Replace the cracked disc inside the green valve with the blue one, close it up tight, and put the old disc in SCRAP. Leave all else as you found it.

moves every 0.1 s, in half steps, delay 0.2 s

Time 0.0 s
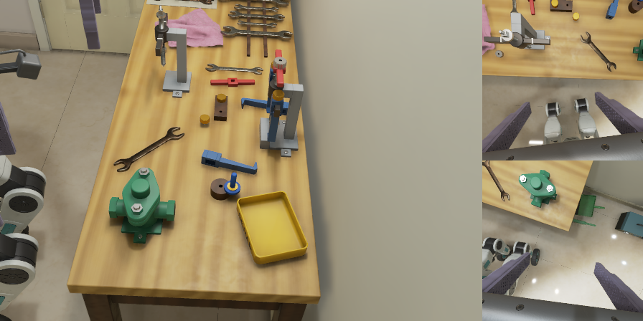C547 R424647373500600500517500401128e384582437 L433657494500600500517500401128e388603553

hold
B504500506
B515500521
R504500502 B527501538
L506504506 B536502550
R504502504 B539502554
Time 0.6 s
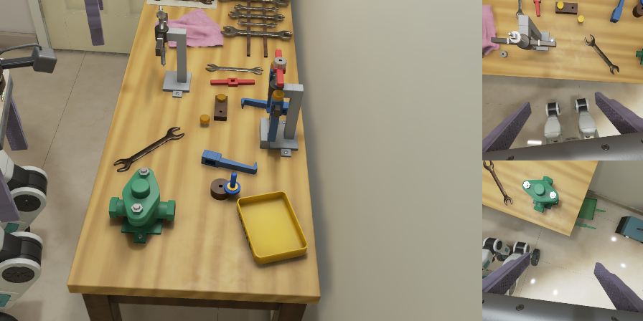C547 R431647378501600500521500402128e388582439 L435657499501600500521500402128e388603555

R500500502 B535501549
B524501535
B511500515
R492498494 L496496494
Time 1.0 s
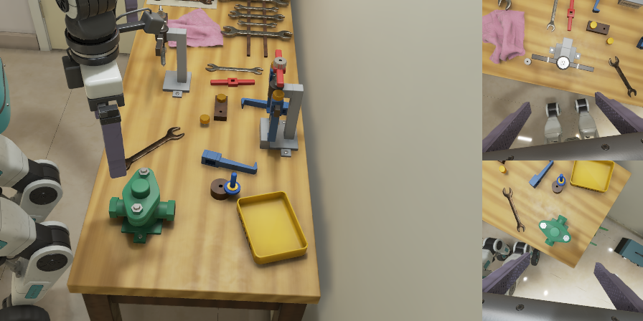C547 R464647402499600500537500407128e411583456 L447657522500600500537500407128e391603570

hold
R500500498
hold
hold
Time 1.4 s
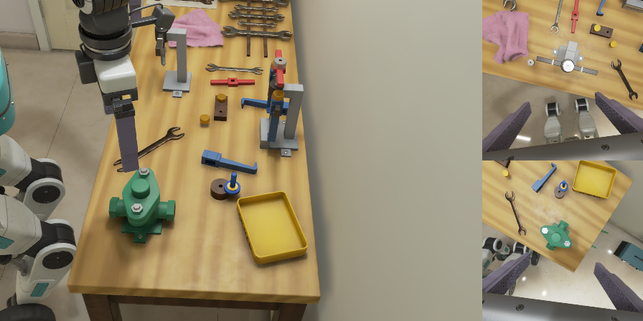C547 R463647401500600500537500407128e411582456 L447657521500600500537500407128e391603570

hold
R502514498500506500460
R508530498500514500460
R514552494500520500460
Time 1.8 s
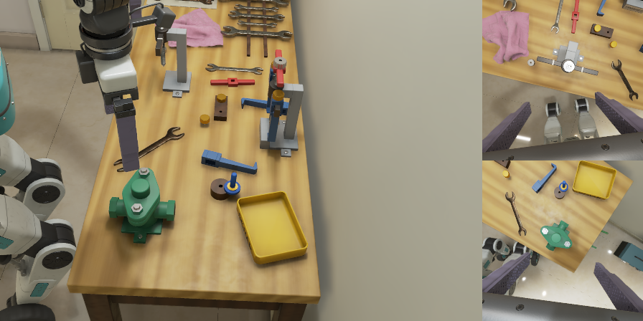C547 R463648401500600500535500406128e412583456 L447657522500600500537500407128e391603570

R516572492500522500460e530520504
R518584490500522500460e534522500
R520586490500522500460e538526500
R518578492500522500470e536526500
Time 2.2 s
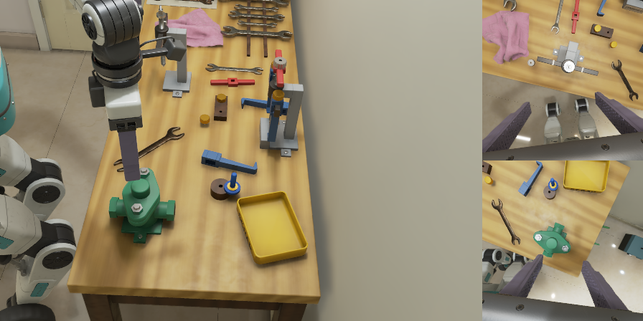C547 R467663400500600500520500402057e419587457 L447657522500600500537500407128e391603570

R514564494500522500500e530522500
R508544498500520498500
R502528500500516498500
R500512500
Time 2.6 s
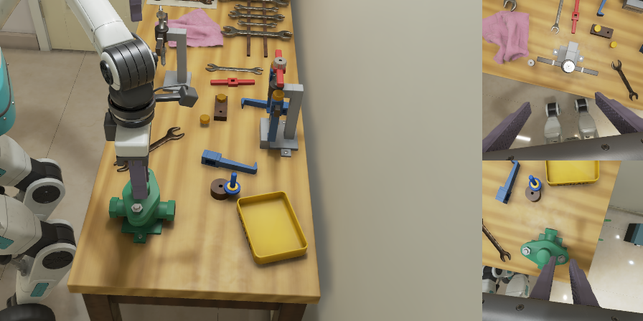C547 R470677398500600500504500400027e426592456 L447657522500600500537500407128e391603570

R500502500500502500500
hold
hold
R494508500
R486518500
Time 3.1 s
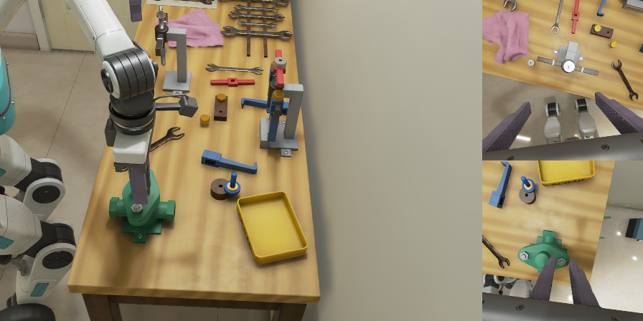C547 R470679398500600500500500400027e426593457 L447657522500600500537500407128e391603570

R484528500
R486536500
R492538500
R498536500
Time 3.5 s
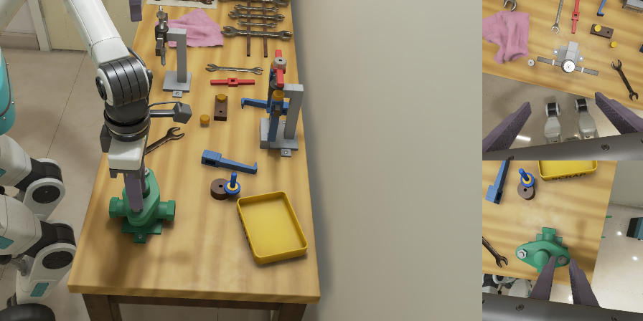C547 R467685398500600500500500400027e427594458 L447657522500600500537500407128e391603570

R500528500
R500518500
R500508500e500498496
hold
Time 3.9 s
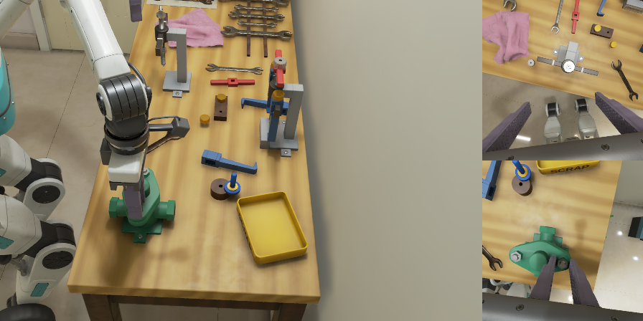C547 R467691398500600500500500400027e429596457 L447657522500600500537500407128e391603570

hold
R500500500500500500473
hold
hold
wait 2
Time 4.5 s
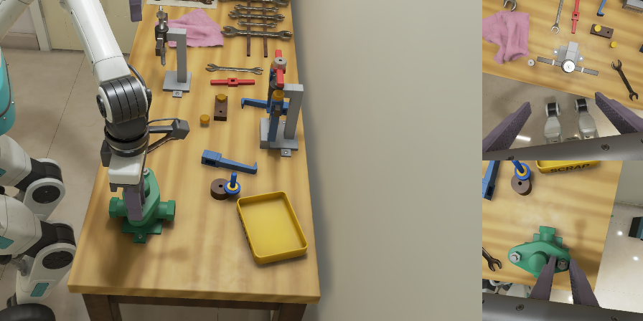C547 R467691398500600500500500400027e429595457 L447657522500600500537500407128e391603570

hold
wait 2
R500500500500454500500
R500498500500406500500e480470472
R500498500500390500500
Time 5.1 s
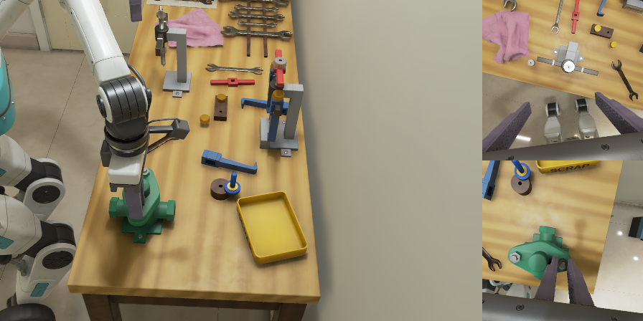C547 R467691398500600500504500400018e428594456 L447657522500600500537500407128e391603570

R500498500500392500500e476464460
R500498500500392500500
R500498500500390500500e474468452
R500498498500390500500
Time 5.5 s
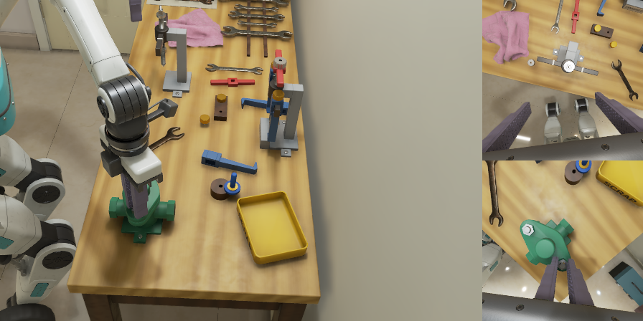C547 R467691398500600500576500435018e423587448 L447657522500600500537500407128e391603570

R500498498500390500500e484484472
R500498498500392500500e496496492
R500498500500392500500e498498498
R500498500500390500500e500500498
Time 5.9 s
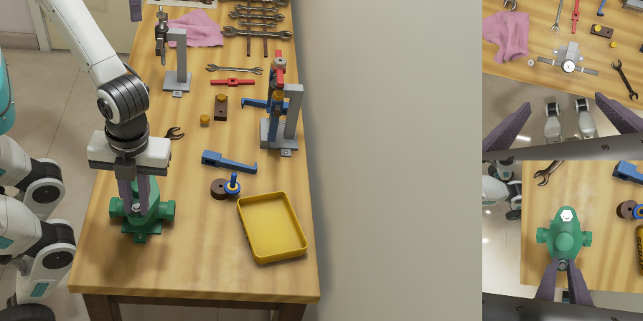C547 R467691398500600500599500513018e420583441 L447657522500600500537500407128e391603570

R502498500500390500500e500500500
R502498500500390500500e500500498
R502498500500390500500e500500498
R502498500500390500500e500500498
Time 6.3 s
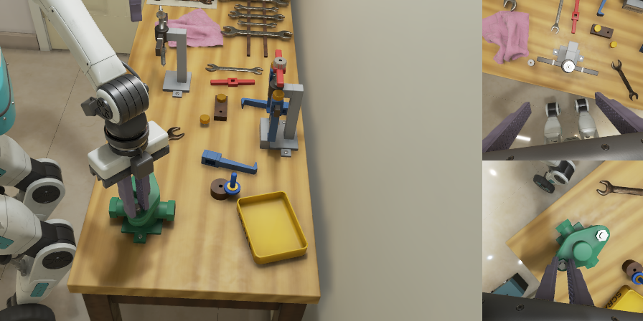C547 R466691398500600500557500582018e419583441 L447657522500600500537500407128e391603570

R502498500500392500500e500500498
R502498500500392500500e500500498
R502498500500390500500e504504506
R502498500500390500500e504504506
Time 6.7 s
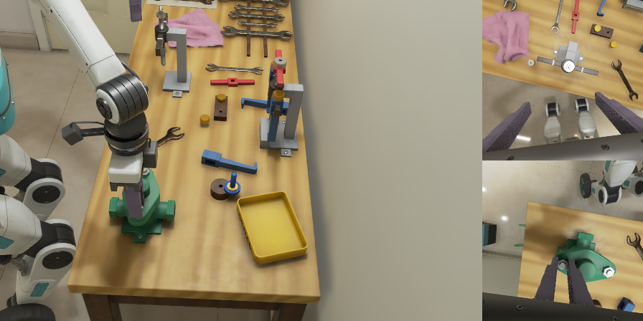C547 R466691398500600500478500598018e419583440 L447657522500600500537500407128e391603570

R502498500500390500500e502502502
R502498500500390500500e502500500
R502498500500398500510e500500498
R500498500500436500509
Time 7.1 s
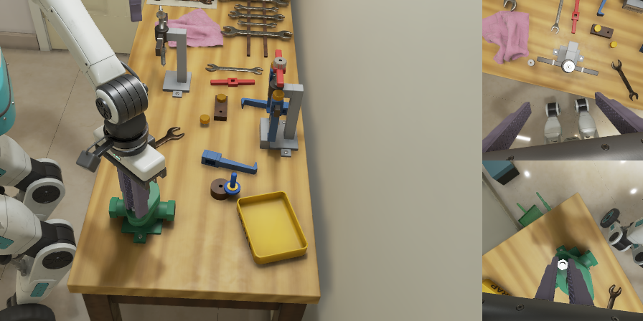C547 R467691398500600500418500558018e419583441 L447657522500600500537500407128e391603570

hold
hold
hold
hold
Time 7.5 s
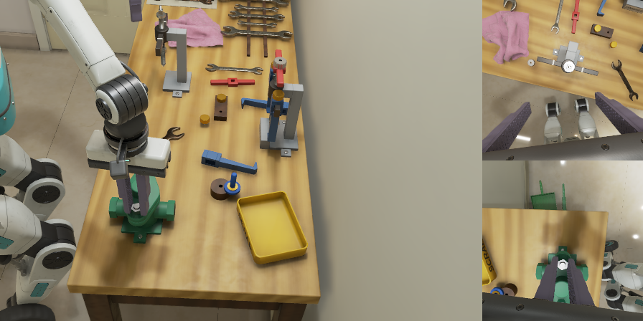C547 R467691398500600500401500512027e419582440 L447657522500600500537500407128e391603570

hold
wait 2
R500502500500544500500
R500502500500588500500
R500500500500604502500
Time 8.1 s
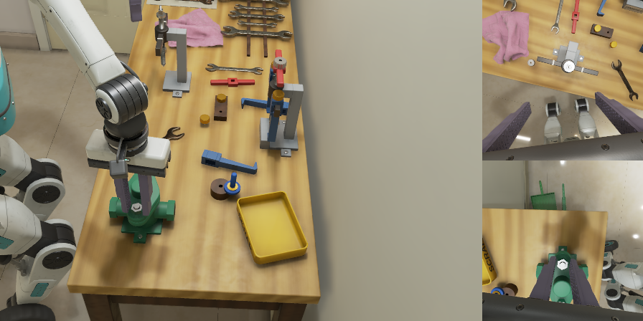C547 R467691398500600500401500517027e419582440 L447657522500600500537500407128e391603570

R500500500500606500500
R502500500500606500500
R500500500500606500500
R500500500500606500500
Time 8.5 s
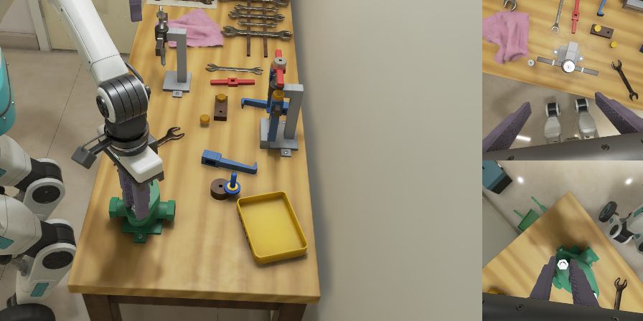C547 R467691398500600500443500582027e424588450 L447657522500600500537500407128e391603570

R500500502500606500500
R500500500500604500500
R500502500500604500500
R500502500500606500500
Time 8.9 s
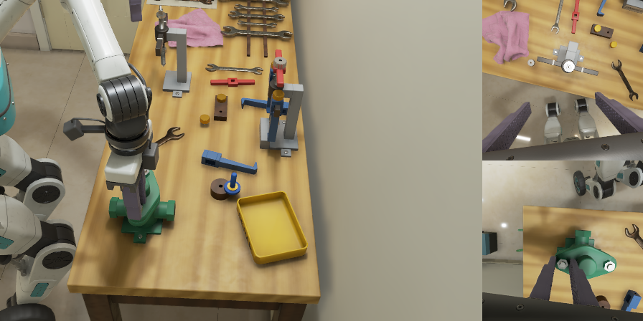C547 R467691398500600500519500598027e429596458 L447657522500600500537500407128e391603570

R500500500500606500500e514530518
R500500500500606500500
R500500500500606500500
R500500500500604500500
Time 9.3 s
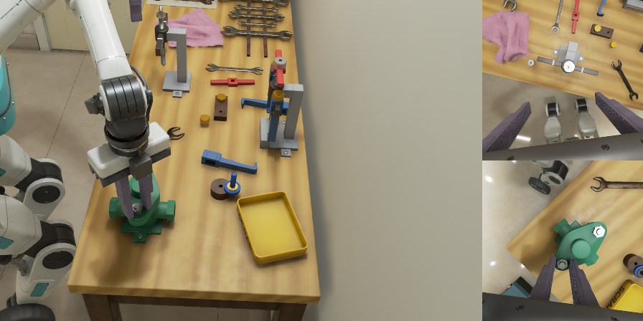C547 R467691398500600500589500545027e434606464 L447657522500600500537500407128e391603570

R498500500500604500500e512528512
R498500500500606500500
R500500500500606500500
R502502500500606502500e512526506
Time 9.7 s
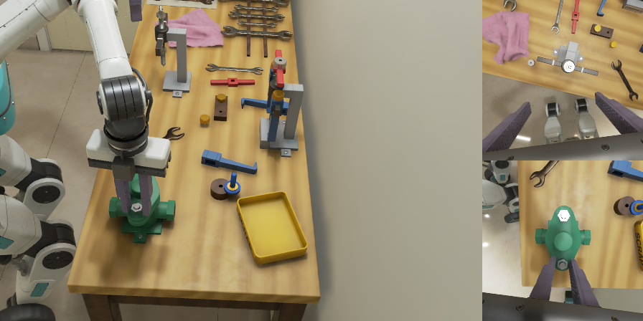C547 R467691398501600500597499477027e436611466 L447657522500600500537500407128e391603570

R500500500500606500500
R500500500500606500500
R500500498500606500500
R500500498500606500500e508522502
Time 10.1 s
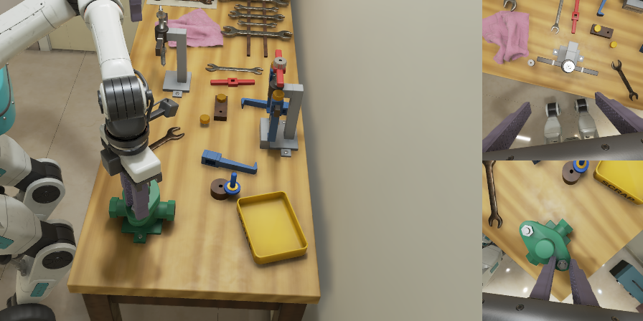C547 R467691398500600499551499414027e439617468 L447657522500600500537500407128e391603570

R498500500502606500500
R500500500500606500500
R500502500500598500500
R500502502500560500500
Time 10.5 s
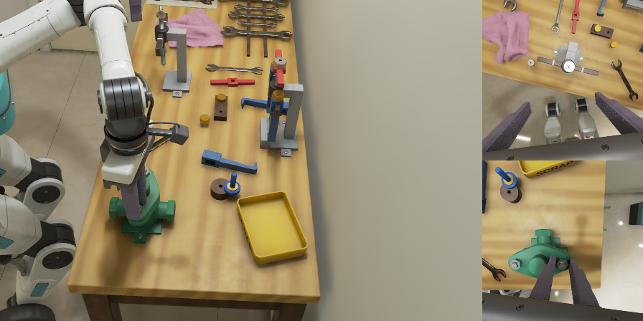C547 R467691398500600500463500407027e441625469 L447657522500600500537500407128e391603570

R500500500500522500500
hold
R500500500500498500473
hold
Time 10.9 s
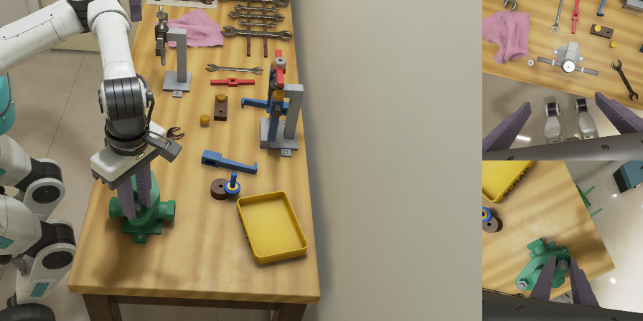C547 R467691398500600500439500421027e442627469 L447657522500600500537500407128e391603570

hold
hold
hold
hold
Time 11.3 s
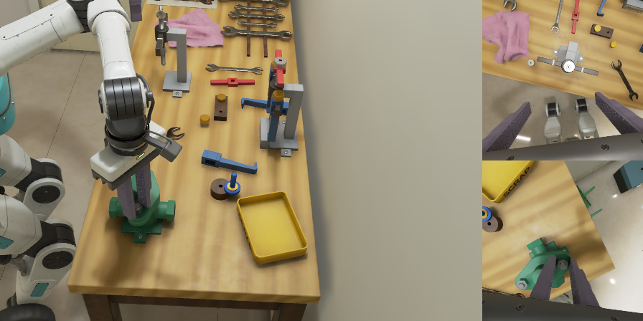C547 R467691398500600500440500420021e442627470 L447657522500600500537500407128e391603570

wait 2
R500500500500454500500e494480498
R500500500500408500500
R500500500502392500500
R500500500500392500500
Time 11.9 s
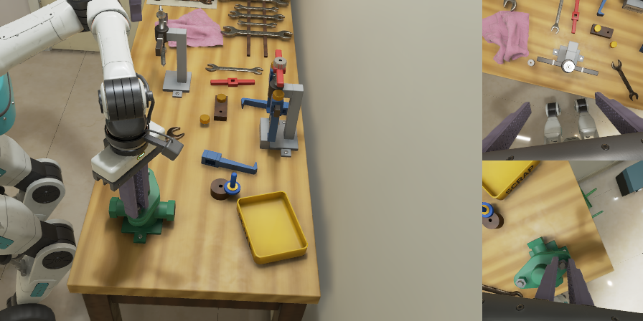C547 R467691398500600499461499408018e441624469 L447657522500600500537500407128e391603570

R500500500500390500500
R500500500500390500500e490470492
R500500500500390500500
R500500500500390500500
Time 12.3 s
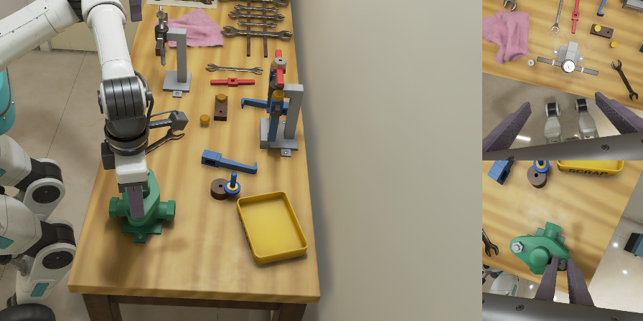C547 R467691398500600500541500409018e439618468 L447657522500600500537500407128e391603570

R500500500500390500500e490468490
R500500500500390500500
R500500500500390500500
R500500500500392500500e486468486
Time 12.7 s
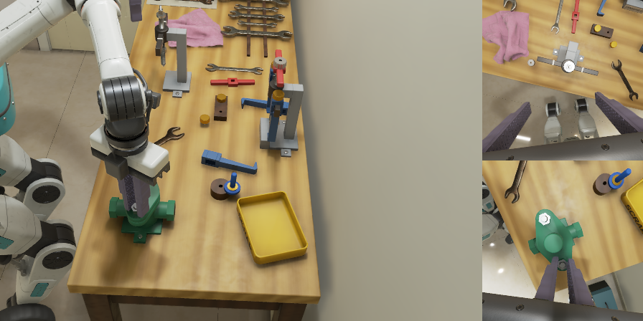C547 R467691398500600500595500470018e437612467 L447657522500600500537500407128e391603570

R500500500500392500500
R500500500500390500500
R500500500500390500500e484464480
R500500500500390500500
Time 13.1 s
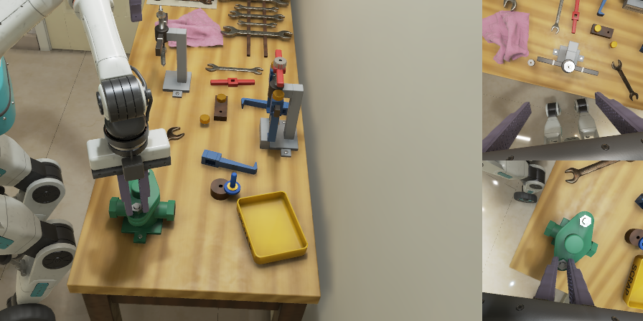C547 R467691398500600500592500540018e434606464 L447657522500600500537500407128e391603570

R500500500500390500500
R500500500500390500500e480464472
R500500500500390500500
R500500500500390500500
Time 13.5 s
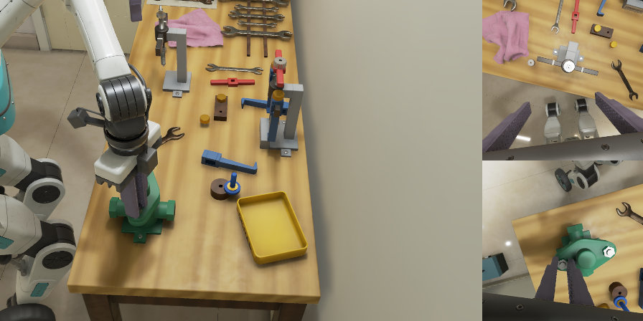C547 R467691398500600500521500598018e430597458 L447657522500600500537500407128e391603570

R500500500500392500500
R500500500500392500500
R500500500500390500500e474464456
R500500500500390500500
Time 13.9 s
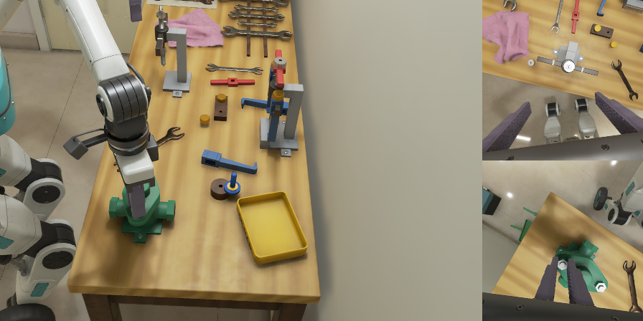C547 R467691398500600500442500581018e425589451 L447657522500600500537500407128e391603570

R500500500500392500500
R500500500500398500510
R500500500500436500509
hold
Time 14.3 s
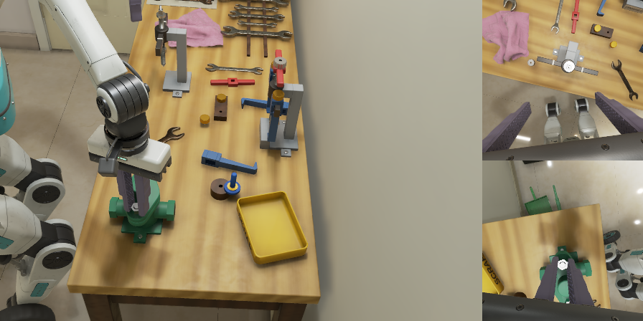C547 R467690398500600500401500512018e419583441 L447657522500600500537500407128e391603570

R500500500500498500500
hold
hold
hold
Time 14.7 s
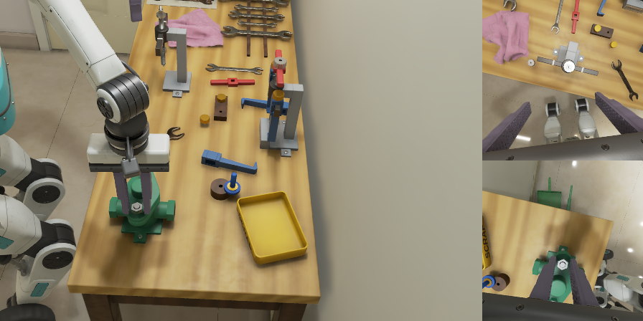C547 R467690398500600500400500493027e419582439 L447657522500600500537500407128e391603570

hold
R500500500500546500500
R500500500500590500500
R502500500500604500500
R500500500500606500500
R500500500500606500500
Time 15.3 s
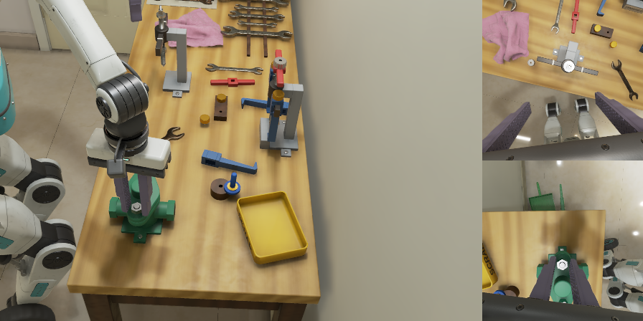C547 R467690398500600500407500536027e422586446 L447657522500600500537500407128e391603570

R500500500500604500500
R500500500500604500500
R500500500500606500500
R500502500500606500500
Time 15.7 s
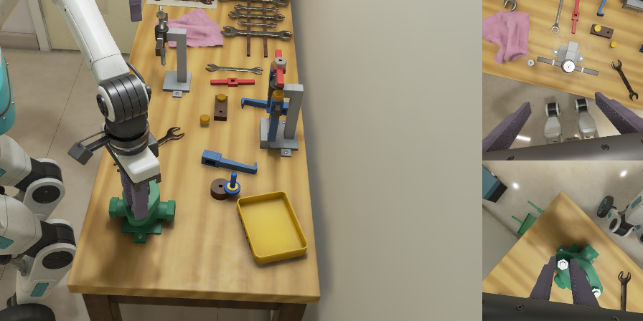C547 R467690398500600500452500588027e426591453 L447657522500600500537500407128e391603570

R500502500500606500500e516530524
R500500500500606500500
R500500500500604500500
R500500500500604500500
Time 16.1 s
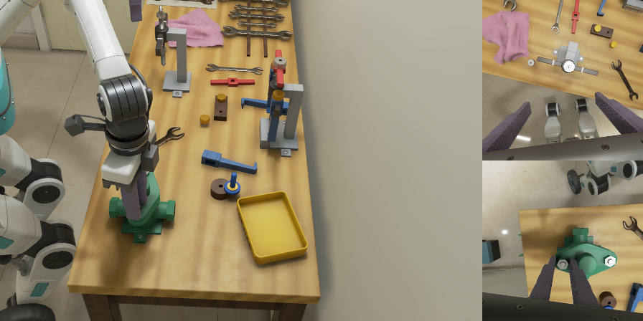C547 R467691398500600500531500595027e431599460 L447657522500600500537500407128e391603570

R500500500500606500500
R500500500500606500500e512530516
R498502500500606500500
R498500500500606500500
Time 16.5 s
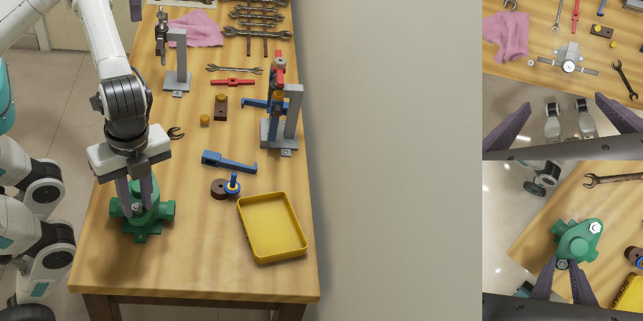C547 R467690398500600500590500544027e435607464 L447657522500600500537500407128e391603570

R500500500500606502500e512528510
R502500500500606502500
R500500500500606500500
R500500500500604500500
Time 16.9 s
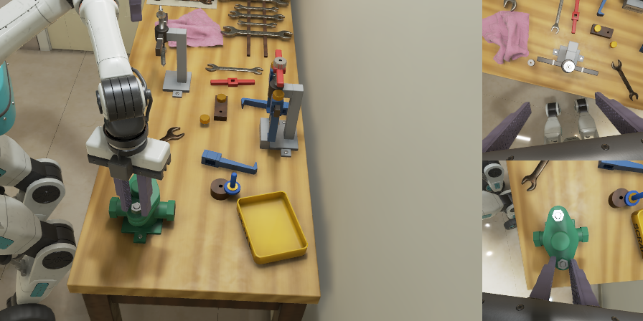C547 R467690398500600500594500466027e437613467 L447657522500600500537500407128e391603570

R500500500500604500500e508522504
R500502500500606500500
R500502500500606500500
R500500500500606500500e508522502
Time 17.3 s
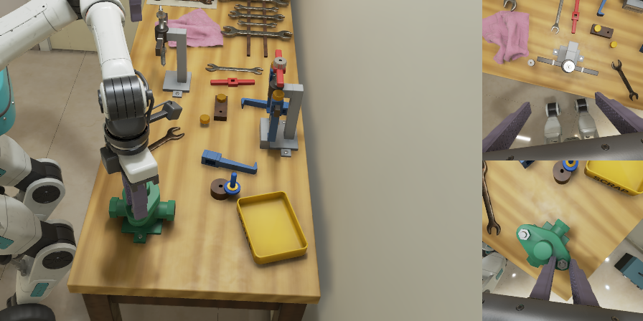C547 R467690398500600500541500409027e440620468 L447657522500600500537500407128e391603570

R500500500500598500500
R498500500500562500500
R500500500
hold
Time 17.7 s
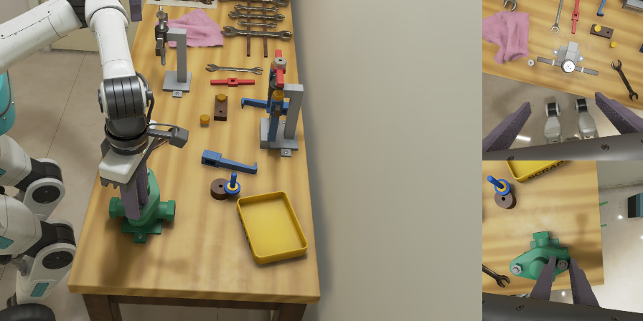C547 R467691398500600500459499409027e442626469 L447657522500600500537500407128e391603570

R500500500500500500473
hold
hold
hold
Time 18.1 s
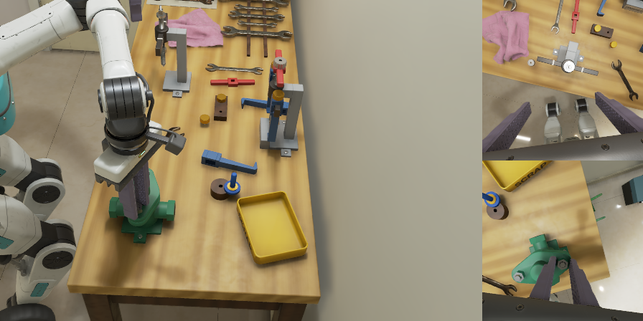C547 R467690398500600500455500410027e442626469 L447657522500600500537500407128e391603570

hold
hold
R500500500500454500500
R500500500500406500500e494476494
R500500500500392500500
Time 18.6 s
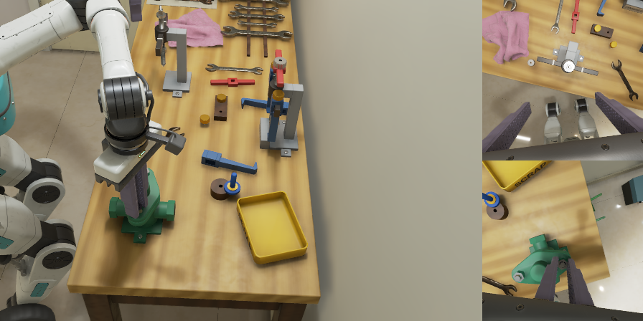C547 R467690398500600500460500409018e442626469 L447657522500600500537500407128e391603570

R500500500500392500500
R500500500500390500500e490470494
R500500500500390500500
R500500500500390500500
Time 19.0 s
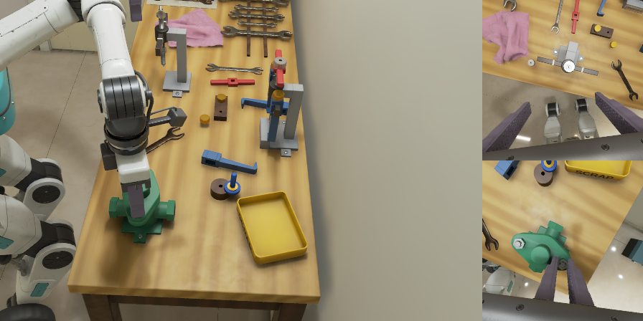C547 R467690398500600500549500413018e439619468 L447657522500600500537500407128e391603570

R500500500500390500500
R500500500500390500500e488468488
R500500500500390500500
R500500500500390500500
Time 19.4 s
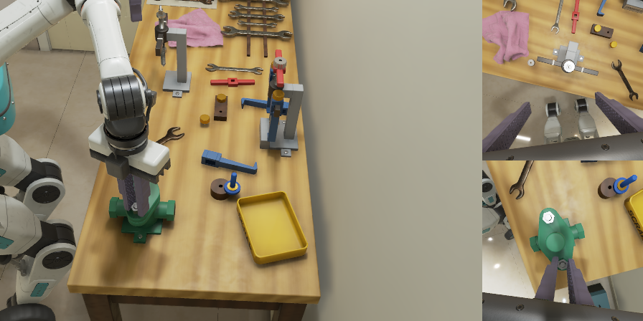C547 R467690398500600500594500467018e438614467 L447657522500600500537500407128e391603570

R500500500500390500500e486466486
R500500500500390500500
R500500500500392500500
R500500500500392500500e482464480
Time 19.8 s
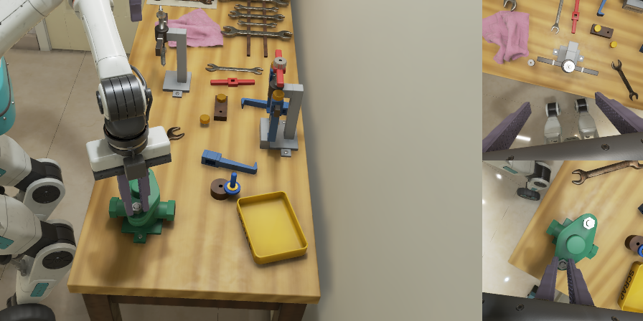C547 R467690398500600500582500557018e434605464 L447657522500600500537500407128e391603570

R500500500500390500500
R500500500500390500500
R500500500500390500500
R500500500500390500500e478462468
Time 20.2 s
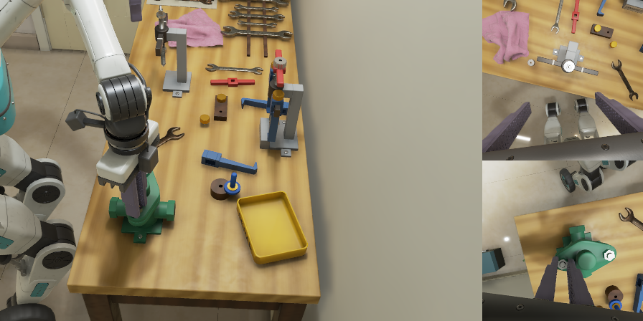C547 R467690398500600500513500599018e430598459 L447657522500600500537500407128e391603570

R500500500500390500500
R500500500500390500500
R500500500500392500500
R500500500500392500500
